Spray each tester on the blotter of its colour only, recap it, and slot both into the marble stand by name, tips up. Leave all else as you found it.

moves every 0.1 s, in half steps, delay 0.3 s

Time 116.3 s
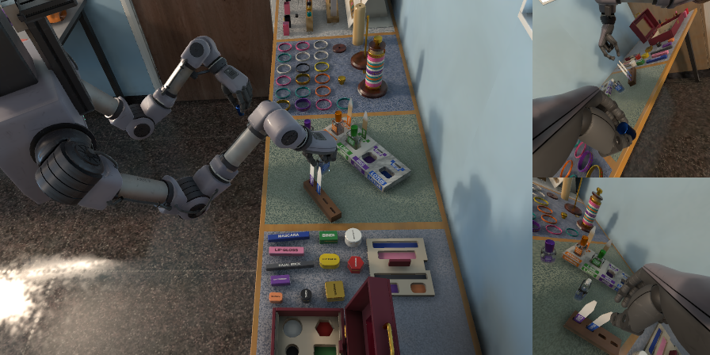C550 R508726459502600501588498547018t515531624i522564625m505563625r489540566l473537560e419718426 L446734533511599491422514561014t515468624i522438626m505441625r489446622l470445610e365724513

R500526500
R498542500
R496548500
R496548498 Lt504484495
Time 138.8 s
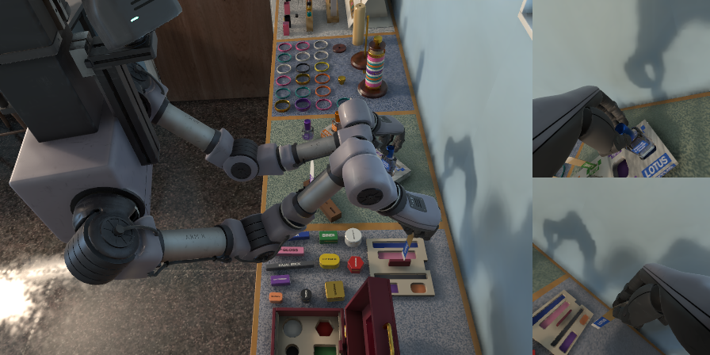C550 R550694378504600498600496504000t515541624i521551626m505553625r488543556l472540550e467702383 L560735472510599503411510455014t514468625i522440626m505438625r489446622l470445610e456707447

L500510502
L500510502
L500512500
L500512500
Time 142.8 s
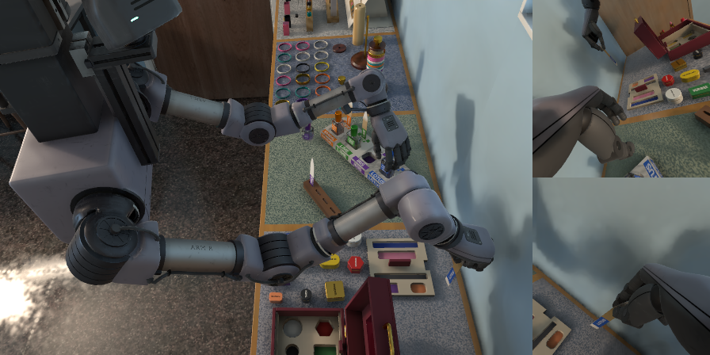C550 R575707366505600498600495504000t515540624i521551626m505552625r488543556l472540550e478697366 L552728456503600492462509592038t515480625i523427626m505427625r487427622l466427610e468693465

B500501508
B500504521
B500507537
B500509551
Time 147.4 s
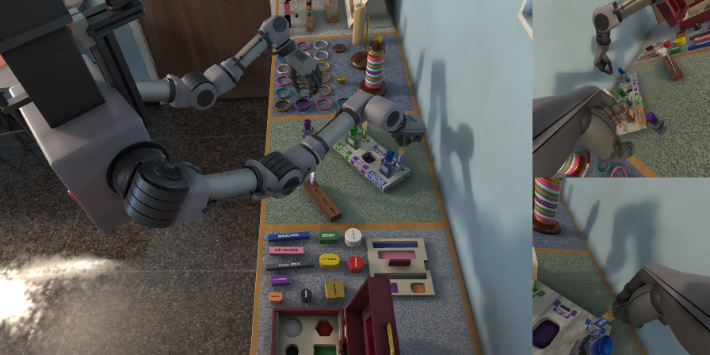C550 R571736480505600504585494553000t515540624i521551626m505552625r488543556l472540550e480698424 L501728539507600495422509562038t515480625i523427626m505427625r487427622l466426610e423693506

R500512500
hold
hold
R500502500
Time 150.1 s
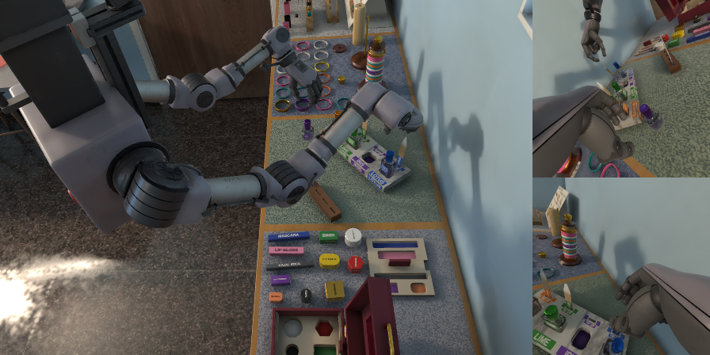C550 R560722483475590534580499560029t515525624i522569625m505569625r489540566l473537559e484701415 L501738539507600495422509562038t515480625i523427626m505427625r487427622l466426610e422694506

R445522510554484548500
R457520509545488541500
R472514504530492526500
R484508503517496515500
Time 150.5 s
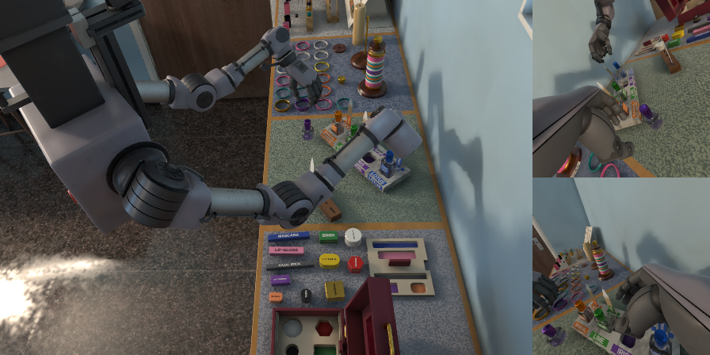C550 R547724486443559557571501570030t515525624i522569625m505570625r489540566l473537559e486706404 L501738539507600495422509562038t515480625i523427626m505427625r487427622l466426610e422694506

hold
hold
hold
hold
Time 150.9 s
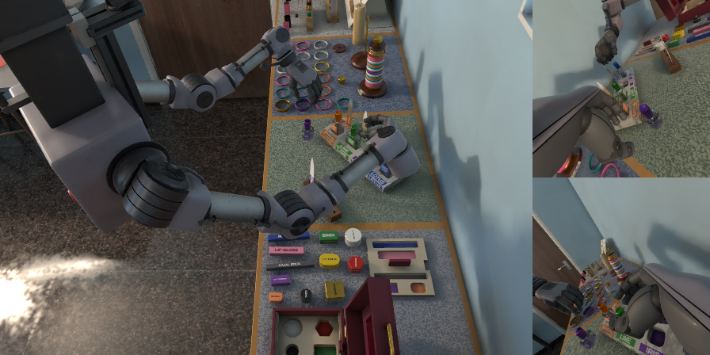C550 R543725487434542562569500573030t515525624i522569625m505570625r489540566l473537559e486707401 L501738539507600495422509562038t515480625i523427626m505427625r487427622l466426610e422694506

hold
B500502498
B498507493
B496515485
R498500502 B495525476
B494533468
B492541461
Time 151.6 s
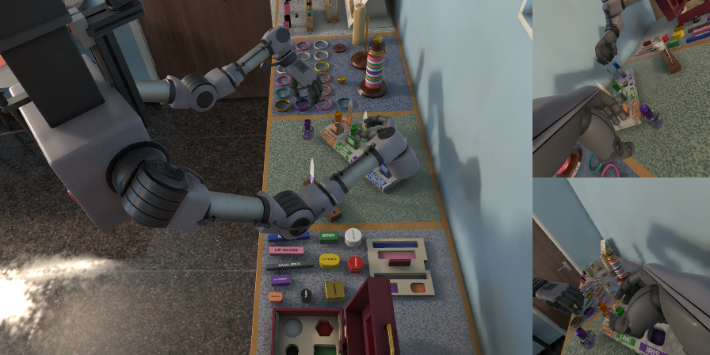C550 R543725487435542563569500572030t515525624i522569625m505570625r489540566l473537559e485707401 L502738539507600495423509563038t515480625i523427626m505427625r487427622l466426610e422694506

B491548454
B490555447
B489560443
B489565437
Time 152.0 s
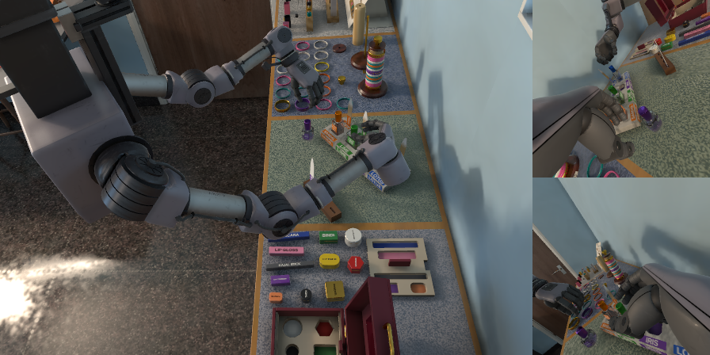C550 R539725482440542568575500566030t515525624i522569625m505570625r489540566l473537559e474707401 L503738538506600494428509569038t515480625i523427626m505427625r487427622l466426610e420694511

B489569433
B488572430
B488574429
B488575428
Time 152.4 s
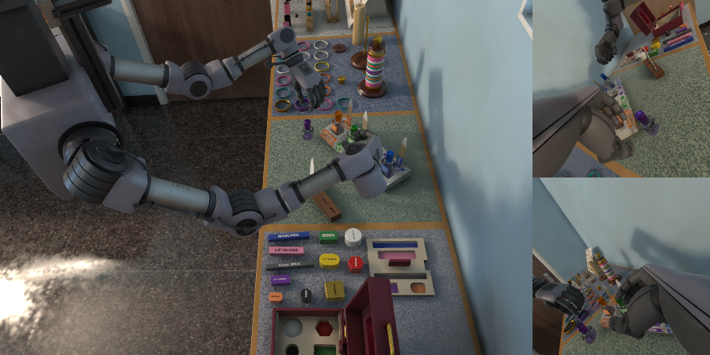C550 R529725473454542578586500551030t515525624i522569625m505570625r489540566l473537559e448707406 L503739534505600493442508581038t515480625i523427626m505427625r487427622l466426610e418694525

B488574429
B488573430
B488572431
B489568434
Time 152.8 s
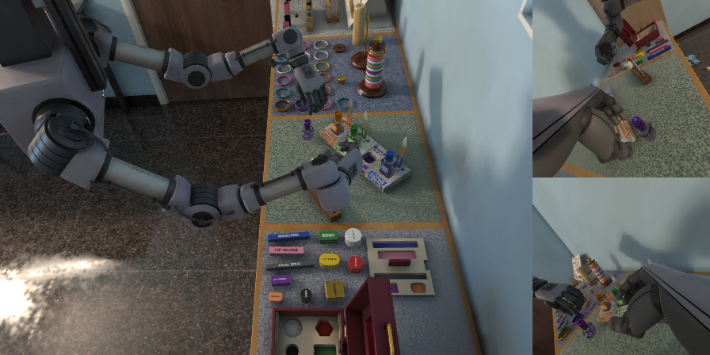C550 R517725465470542586594500533030t515525624i522569625m505570625r489540566l473537559e424707416 L503739530503600492459508591038t515480625i523427626m505427625r487427622l466426610e418694538

B490562440
B490557445
B490552450
B491545456
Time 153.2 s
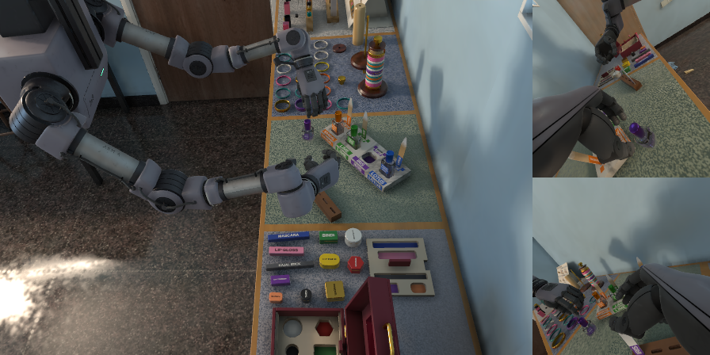C550 R504725461487542590599500514030t515525624i522569625m505570625r489540566l473537559e404707429 L503739527502600492477508597038t515480625i523427626m505427625r487427622l466426610e421694551

B493536465
B495529472
B496521480
B497512489
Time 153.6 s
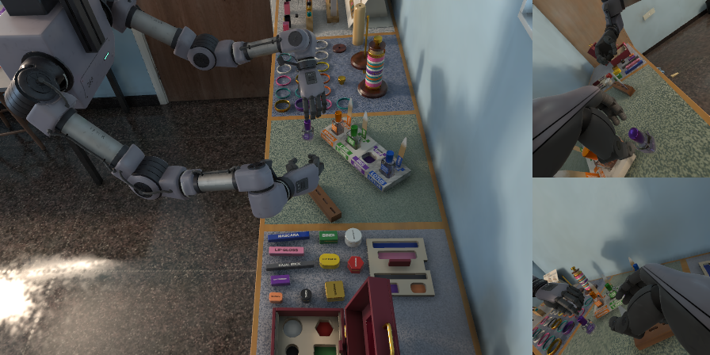C550 R495725459498542591600500502030t515525624i522569625m505570625r489540566l473537559e394707438 L503739525501600492490508599038t515480625i523427626m505427625r487427622l466426610e424694557

hold
hold
hold
hold
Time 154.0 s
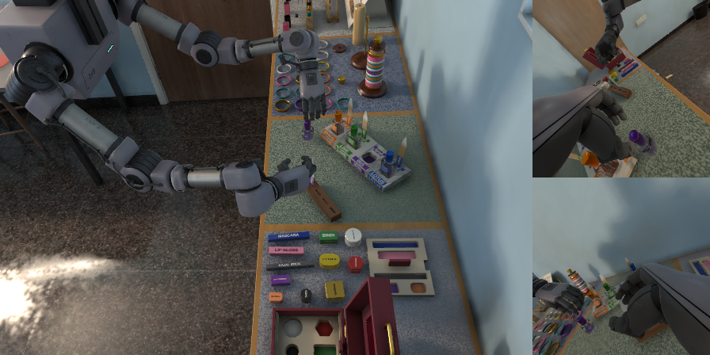C550 R491725458504542591600500496030t515525624i522569625m505570625r489540566l473537559e388707444 L503738524500600492496508600038t515480625i523427626m505427625r487427622l466426610e426694561

hold
Rt500497500i500503500m500502500 L498518500t500497500i500503500m500502500r500503500l500502500
Rt500494500i501506500m500506500 L498536498500502500500t501496499m500501500
Rt500491500i501509500m500509500 L498548500t501488498i500506499m500503500
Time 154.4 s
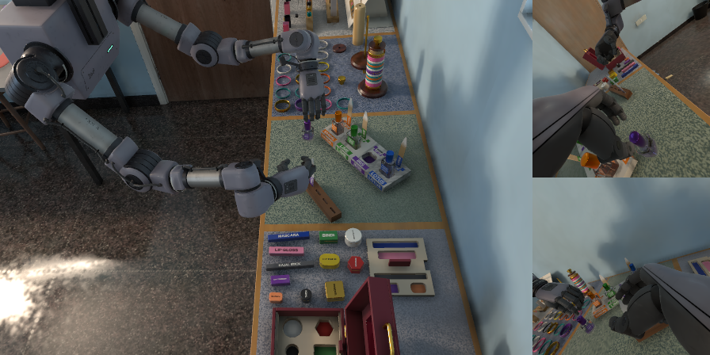C550 R491725458504542590600500496030t515525624i522569625m505570625r489540566l473537559e388707444 L503738523500600491496509600038t515480625i523427626m505427625r487427622l466426610e425694561

Rt500490500i501509500m500509500 L500542500t500498500i500503500r500502500
Rt500493500 L500532502t500498501i500505500m500505500r500505500l501504500
L500518500t500500501i500504500m500505500r500505500
L502508500t500497500i500505500m500505500r500505500l501505500
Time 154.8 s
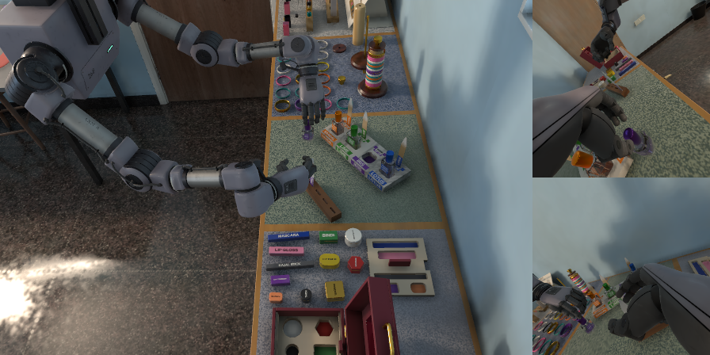C550 R491725458504542590600500496041t515519625i523575625m505575625r489540566l473537559e388707444 L502744523500600491497509600031t515475624i523430625m505428625r487429622l467428610e426694561

Lt500495500i500505500m500505500r500505500l501506500
Li500505500m500505500r500505500l501506500
Lt500501500i500501500m500505500r500505500l501506500
Lm500505500r500505500l501507499
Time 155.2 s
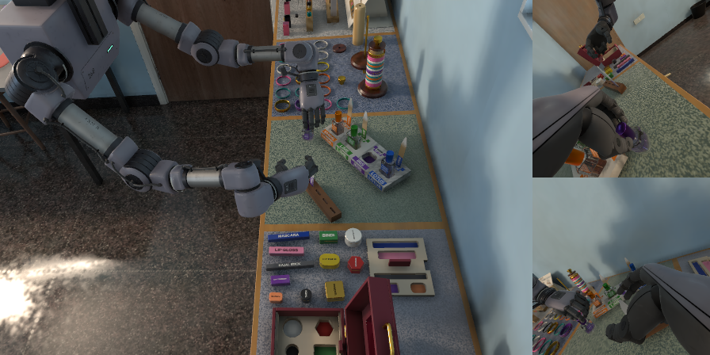C550 R491725458504542590600500496053t515513625i524581625m505581625r489540566l473537559e388707444 L502749523500600491497509600021t515472624i522436625m505435625r488435622l468433610e426693561

Lm500505500r500505500l501507499
Lt500497500i500502500m500500499l501503500
Lt501489497i500506498m500501499
Lt501486497i499507498
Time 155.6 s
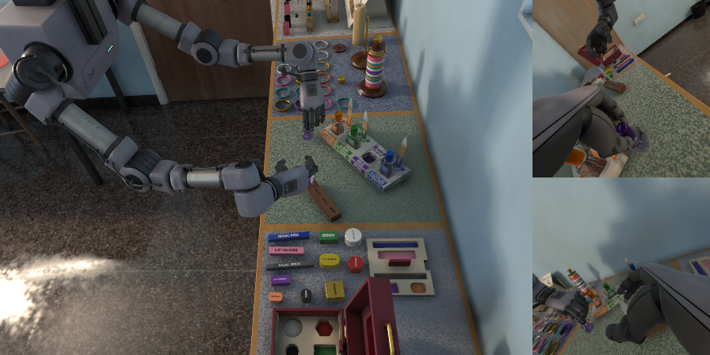C550 R491725458504542590600500496053t515513625i524581625m505581625r489540566l473537559e388707444 L502749523500600491497509600019t515472625i522437626m505440625r488442622l470441609e426693561

Lt501486496i499508497m500503499
Lt501485496i499509497m500504498
Ri500501500m500501500 L500498500t502484495i499511497m500505498
R498494506t500499500 L498492496t502483495i499512497m500506498r500501500l500501500
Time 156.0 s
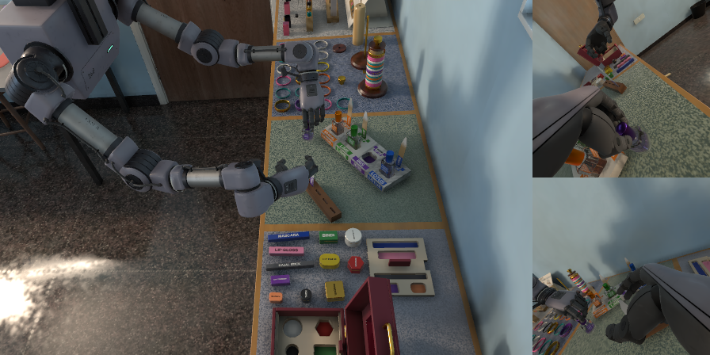C550 R491725458504542590600500496053t515513625i524581625m505581625r489540566l473537559e388707444 L502749523500600491497509600016t515470624i522438625m505440625r488444622l470443610e426693561

R495488514m500501500 L491484491500496500500i499512496
R489480541 L472474474500484500500
R483482565 L451472459500472500500t503482494
R476512586 L436486446500466500500t504480493i499513496
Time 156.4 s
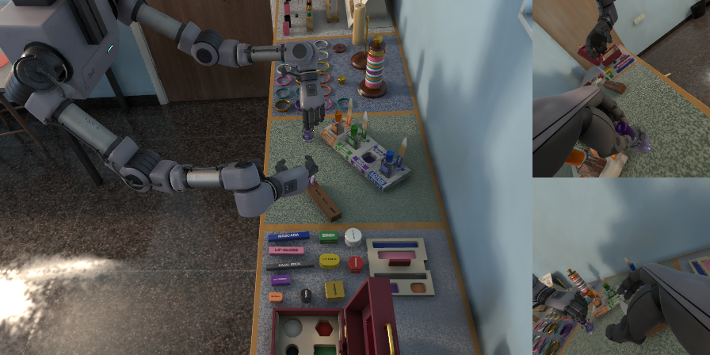C550 R490724459504542590600500496054t515512625i524582625m505582625r489540566l473537559e387708445 L502748523500600491496509600014t514469624i522438626m505441625r489445622l470444610e425695561

R476554592 L438504448500466502500t504478492i499514495m500506497
R485594595 L455518461500474502500t504477492i499515495
R494614589 L479522481500486500500i499516494m500507497
R504614580 L493520492
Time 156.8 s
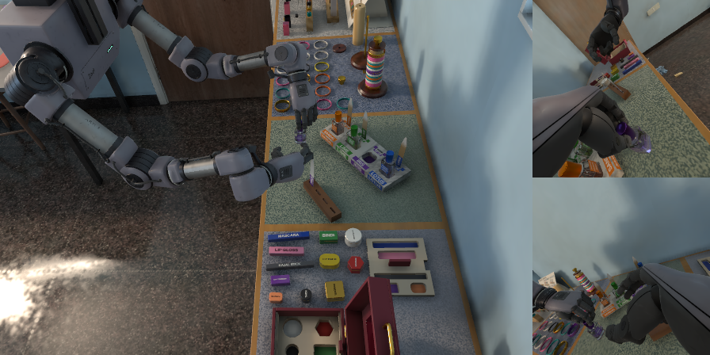C550 R487722469504543590600500496055t515512625i524582625m505582625r489540566l473537559e384714452 L494744516502600492480508598014t514469624i522438626m505441625r489445622l470444610e413707556

R507598570 L500514498
R509580566 L500508498
R510564561
R510548561 L500502500
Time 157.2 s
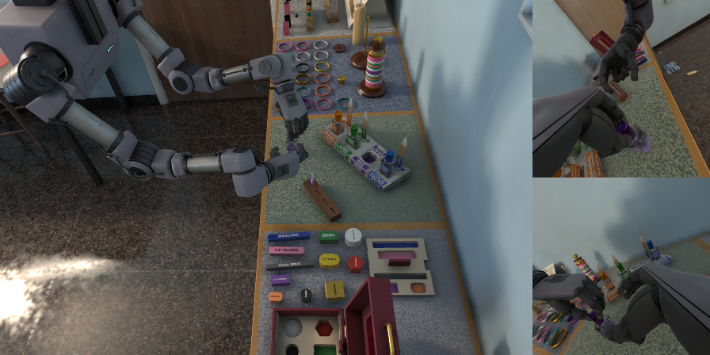C550 R485743488504542591600500496055t515512625i524582625m505582625r489540566l473537559e380719465 L488748510502600492468508594013t515468624i522438626m505441625r489445622l470444610e404713550

R508532554
R505516546
R502508532t500502500i500498500m500499500
R501502518t500505500i500495500m500495500
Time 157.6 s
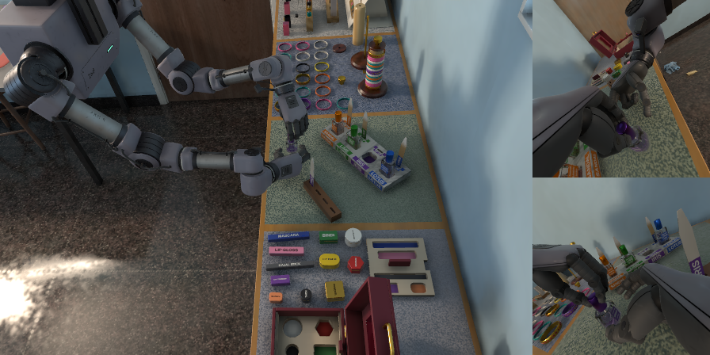C550 R487758502504542591600500496055t515512625i524582625m505582625r489540566l473537559e384716473 L488749510502600492468508595013t515468624i522438626m505441625r489445622l470444610e404713550

R499502508
R500500502t500505500i500495500m500495500
Rt500504500i500496500m500495500
Rt500504500i500496500m500496500
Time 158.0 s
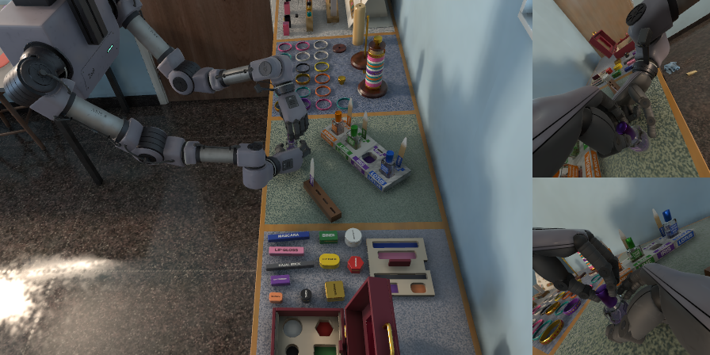C550 R488760508504542590600500496052t515513625i523580625m505580625r489540566l473537559e385716476 L488749510502600492468508595013t515468624i522438626m505441625r489445622l470444610e404713550

Rt500504500i500496500m500496500
Rt500504500i500496500m500496500
Rt500505500i500496500m500496500
Rt500501500i500501500m500501500
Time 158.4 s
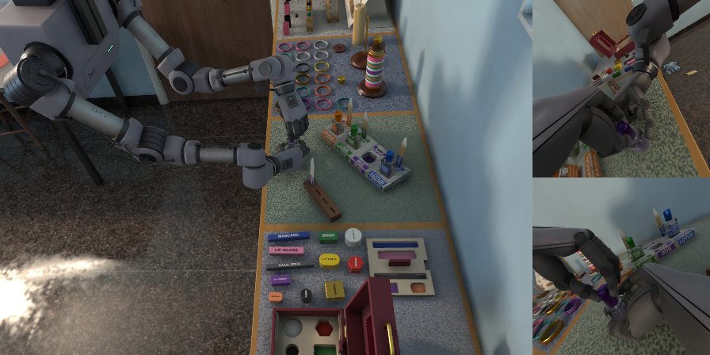C550 R488760508504542590600500496040t515519625i523574625m505574625r489540566l473537559e385716476 L488749510502600492468508595013t515468624i522438626m505442625r489445622l470444610e404713550

Rt501509498i500497499m500497499r500500499l500500499
Rt502520495i499491498m500491497r500500497l500500498 Lt505473489i498518493m500507497
Rt504534488i499483496m500484494l500500497 L500500500t507461480i498525489m500511495
R500500500t505543481i498478493m500479491r500500497 Lt507460478i498526488
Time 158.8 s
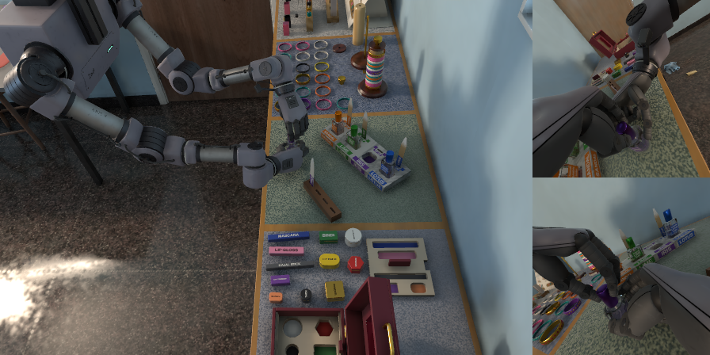C550 R488760508504542590600500496036t515521625i523572625m505572625r489540566l473537559e385716476 L488749510502600492468508595013t515468624i522438626m505442625r489445622l470444610e404713550

Rr500500497l500500498 L500498500t507459478i498528487m500513495r500502500l500502500
Rt505543480i498477493m500478491l500500498 L500496498i498529487
Rr500500497l500500498 L500492498
Rt506543480r500501497l500500498 L500486500
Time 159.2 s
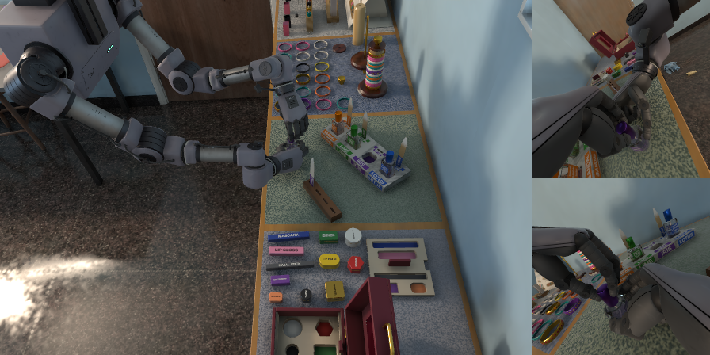C550 R488760508504542590600500496031t515524624i523570625m505571625r489540563l473537557e385716476 L488749510502600492468508595012t514467624i522438626m505442625r489445622l470444610e404713550

L500478500
Rr500501498l500501498 L502474500
L502470498t510461479i498530486m500514493
Rt505534487i499483495m500483494r500501499 L500472498
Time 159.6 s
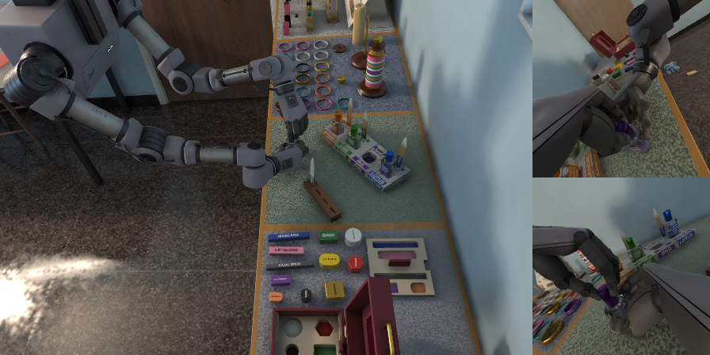C550 R488759508504542591600499496031t514524624i523570625m505571625r489540559l473537554e385716476 L488749510502600492468508595012t513466623i522438626m505442626r489447622l470446610e404713550

Rt501512497i500494498m500494498r500500501l500499501 L500474500
Rt500499500i500499500m500499500 L500470500t509464482i498529487m500512494
Rt500499500i500501500m500501500 L500472500t508471487i498525489m500509495
L500482500t507473488i498525490m500508496
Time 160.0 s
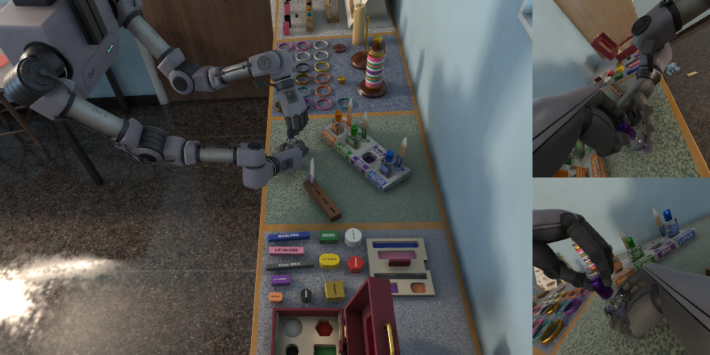C550 R488760508504542591600500496031t514524624i523570625m505570625r488541557l473538552e385716476 L488744510502600492468508595011t514465623i522437626m505442626r489447622l470446610e404712549

Rt500500499i500501500m500501500
Rt500498500i500502500m500502500 L500498500t504472488m500506497
Rt500493500i501507500m500507500r500499502l500500502
Rt501491500i501509500m500510500r500499505l500500504
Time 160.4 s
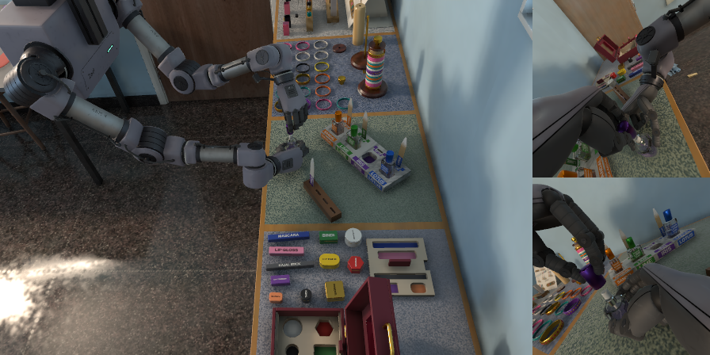C550 R488760508504542590600500496036t514521624i523572625m505572625r488541558l473537553e385716476 L488738510503600492468508595011t517466624i522437626m505444624r489447622l470446610e405711549

Ri501509500m500509500r500499506l500500504
Ri500505500r500500505l500500504
Rt500499500i500501500m500501500r500500503 L498500502t503474490i498522491m500505498
R500498494i500499500m500498500 L494500506t502478492i498521492m500504498
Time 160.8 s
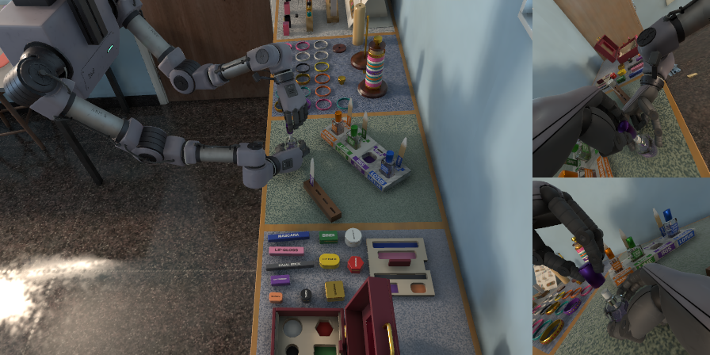C550 R488760508504542590600500496051t515514624i523580625m505580625r489540561l473537556e385716476 L488738510502600492468508595011t517466624i522436627m505444624r489447622l470446610e405711549

R499496488r500500501 L489500515500502500500t502480493m500503499
R498488472i500499500 L475502538498508500500t502482494m500502499
R501474458496498500500 L460504561498512500500t502483494i498519493
R506438447486494497500 L446506580498516500500t502482494
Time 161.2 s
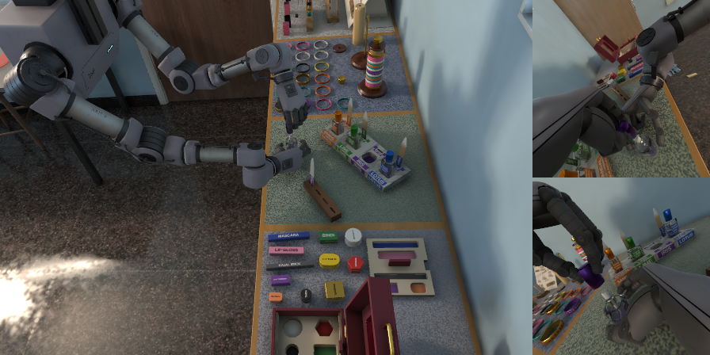C550 R488760508504542590600500496055t515512624i524582625m505582625r489540565l473537559e385716476 L487738511502600492469508595011t516467624i522437626m505444625r489447622l470446610e404712549

R512398445474490494500t500502500i500498500m500498500 L438504587496518500500t502480493i498520493
R520372448461484491500t500505500i500495500m500495500 L436504591496520500500t503478492i498521492m500503498
R527370452453480489500t500509500i499492500m500492500 L438506593496520500500t503477491m500504498
R529390452447478488500t500511500i499490500m500490500 L438506593498520500500t503478492
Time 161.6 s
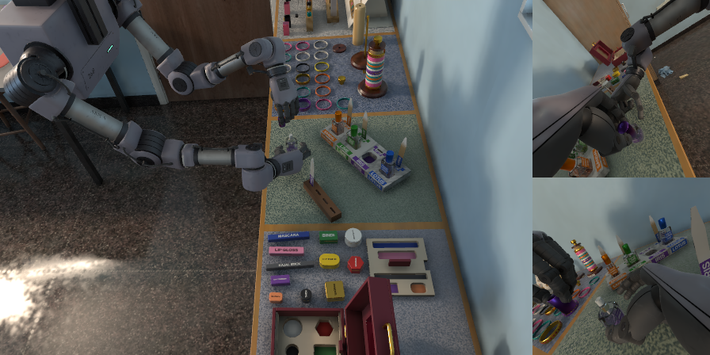C550 R488754500503546589600499497054t515512624i524581625m505581625r489540566l473537559e384716473 L480738521502600491476510596012t516467624i522437626m505444625r489447622l470446610e401718557

R529418454445478488500t500511500i499489500m500489500 L440504588498518500500
R527444454445476488500t500510500i499490500m500493500 L443504578496516502500
R527462456447476488500t500502500i500495500m500495500 L454504563496514502500
R527476454447478488500t500503500i500497500m500496500 L475502538
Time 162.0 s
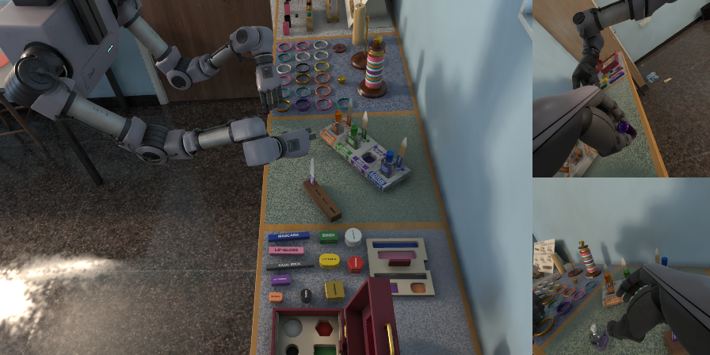C550 R493728488497575567599492513035t515522624i523572625m505571625r489540566l473537559e395707471 L465739542502599488491512599012t515467624i522437626m505444625r489447622l470446610e391726582

R525488454447478486500t500501500m500499500 L489502517500504500500
R523500456447478488500t501509498i500495499m500496498r500500499l500501499 L496500504t503486496i499517494m500501500
R521510460451480489500t500501500i500499500m500499500r500500501l500501500
R516514473465486490500t500503499i500498499m500498499r500500501
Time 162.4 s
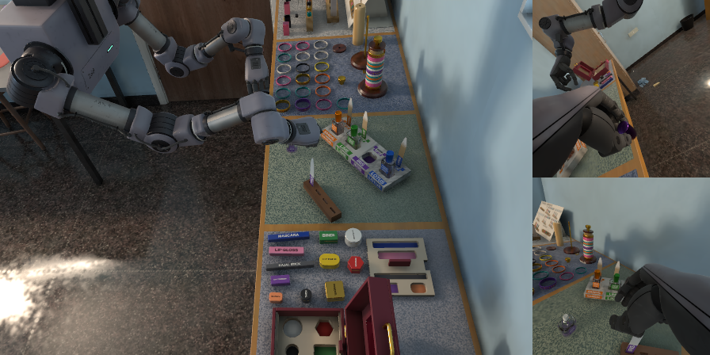C550 R499722477497594534594492532022t515527624i522564625m505564625r489540566l473537559e403696471 L457740553500599486498514599012t515467624i522437626m505444625r489447622l470446610e387727596

R511518481477490494500t500509498i500495499m500495499r500500498l500500499 Lt502485495
R505516490488496497500t499499501i500501501m500501501r500500499l500499501
R502512496i500503501m500502501r500500501
Rr500500501l500500501
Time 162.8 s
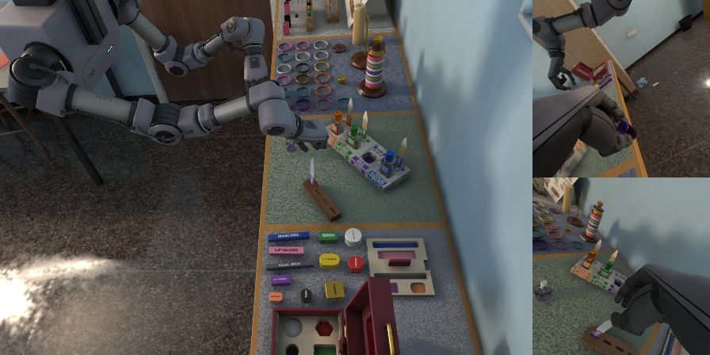C550 R503724469502600505589496546015t516532623i522561625m505562624r489540566l473538559e406692472 L457740553501599487499513599012t516468624i522438626m505444625r489447622l470446610e387727597

Rr500500501
R500500500
hold
R500502500
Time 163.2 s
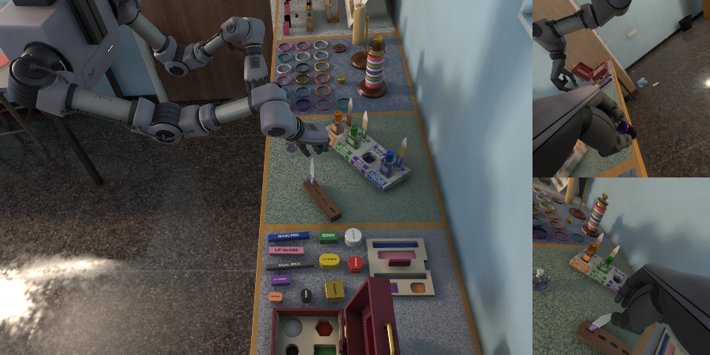C550 R503726468502600501588497547017t514531625i522563625m505563625r489540566l473538560e406692473 L457740553500599487499513599012t515468624i522438626m505444625r489447622l470446610e387727597

R500512500
R500526498
R498542498
R496550498
R496548500
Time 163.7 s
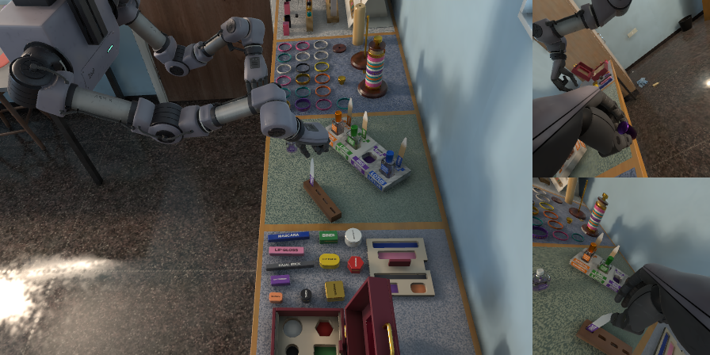C550 R503727468502600502588497547018t514530625i522563625m505563625r489540566l473538560e405692473 L457740553500599487499513599012t515468624i522438626m505444625r489447622l470446610e387727597

R498542500t501503500i500498500m500499500
R500528500t501506500i499495500m500495500
R500516500t500506500i499494500
R500506500t500506500i499494500m500495500
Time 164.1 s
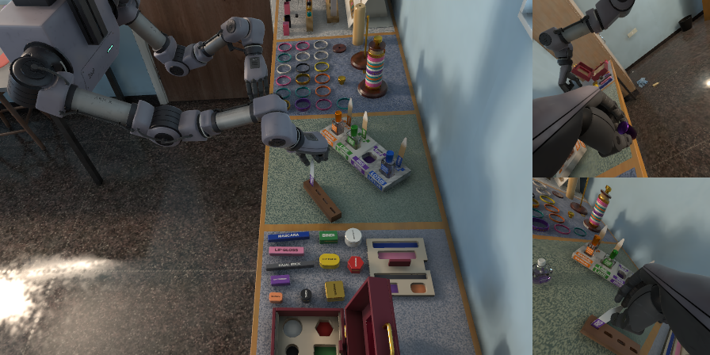C550 R503737468502600502588497547018t514531625i522563625m505563625r489540566l473538560e404695472 L457740553500599487499513599012t515468624i522438626m505444625r489447622l470446610e387727597

Rt500505500i499494500m500495500
Rt500505500i499494500m500495500
Rt500505500i500495500m500495500
Rt500503499i500498499m500499500
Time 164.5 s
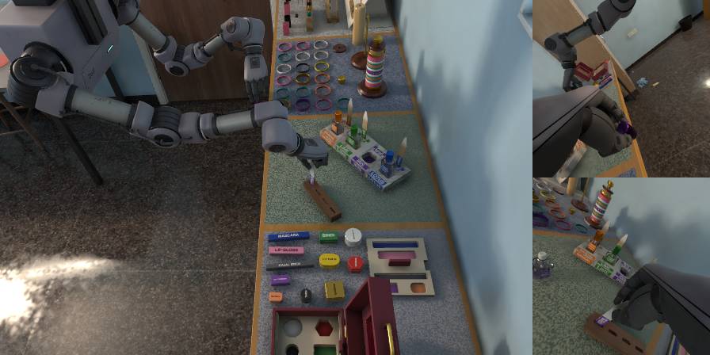C550 R503740468502600502588497547006t515537625i521558626m505558625r489540566l473538560e404695472 L457740553500599487499513599012t515468624i522438626m505444625r489447622l470446610e387727597

Rt501508497i500496498m500498498r500500499l500500499
Rt501513495i500494497m500496497r500500497l500500497
Rt502515494i499492497m500494497
R500498500r500500497
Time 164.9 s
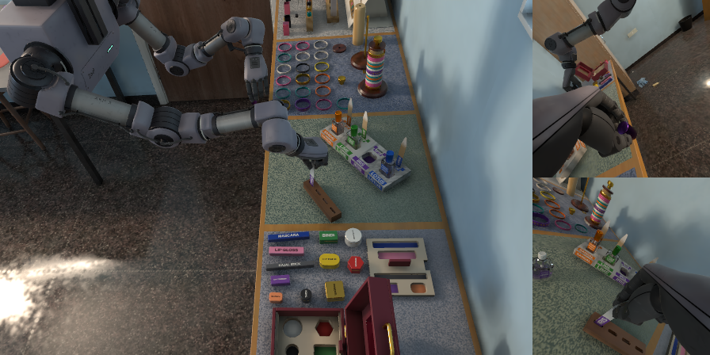C550 R503740468502600502588497547000t515540625i521553626m505554626r489540566l473538560e404695472 L457740553500599487499513599012t515468624i522438626m505444625r489447622l470446610e387727597

R500492500i499491497m500494497r500500497l500500498
R500482500t502513495l500500498
R502464502r500500497l500500498
R502448502l500500498
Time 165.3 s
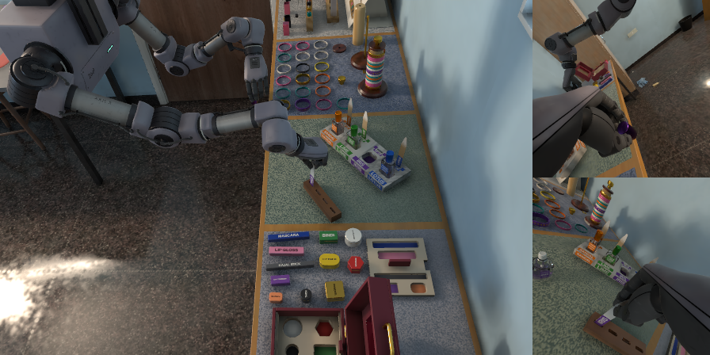C550 R503740468502600502588497547000t515542624i521553626m505554625r489540563l473538557e404695472 L457740553500599487499513599012t515468624i522438626m505444625r489447622l470446610e387727597

R500442506500498498500r500501497l500501498
R491446513504494498500
R466456536516480493500r500501498l500501498
R442462558525466486500
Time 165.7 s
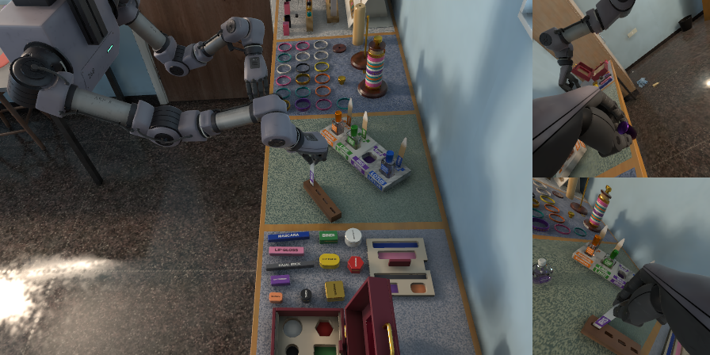C550 R503732468503600502588497547000t515542624i521553626m505553625r489540559l473538554e404694473 L457740553500599487499513599012t515468624i522438626m505444625r489447622l470446610e387727597

R423482576533456482500r500501498l500501498
R416496588537450479500 L500502500
R414514590538448477500
R414524590540448477500
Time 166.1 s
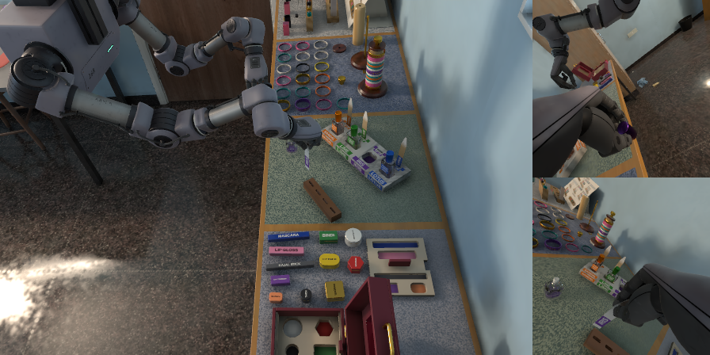C550 R495723477509599514579484560000t515542624i521553626m505553625r488541557l473539552e398703474 L457740553500599487499513599012t515468624i522438626m505444625r489447622l470446610e387727597

R416538588541448479500 Lt501486496m500499500
R418546588539448479500
R424556586537450479500
R428564581537454481500
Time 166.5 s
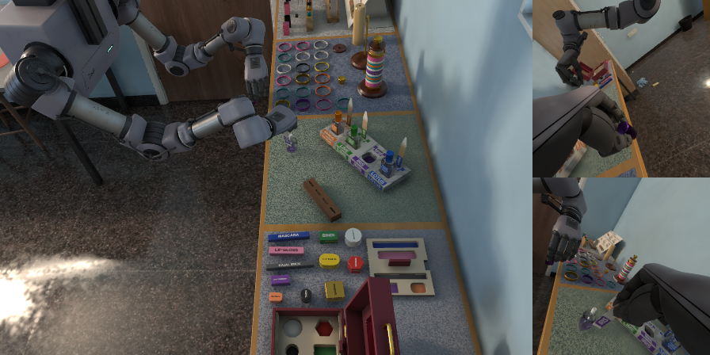C550 R478725496514589543550457575000t515542624i521553626m505553625r488542556l472540551e386715476 L457740553500599487499513599012t515468624i522438626m505444625r489447622l470446610e387727596

R433568577535458483500 Lt504485496m500502500
R439568568531462484500
R457550549521472488500
R476530528512484493500
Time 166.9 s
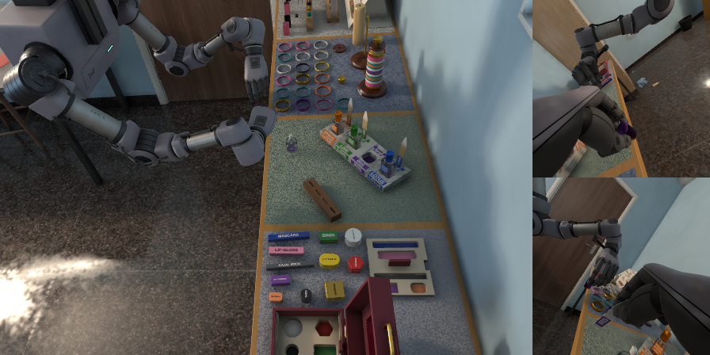C550 R462736514507574567517433573000t515542624i521553626m505553625r488542556l472540551e379720478 L457740553500599487499513599013t514468624i522438626m505442625r489447622l470446610e387727596

R491512511
R496506502502498500500
hold
hold
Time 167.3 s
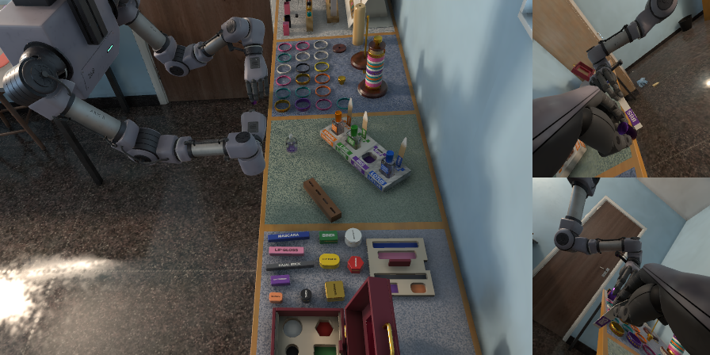C550 R455744523500565576500424565000t515542624i521553626m505553625r488542556l472540551e379719479 L457740553500599487499513599013t515469625i522438626m505443626r489447622l470446610e387727596

hold
hold
B502497500
B509490500
B520479500
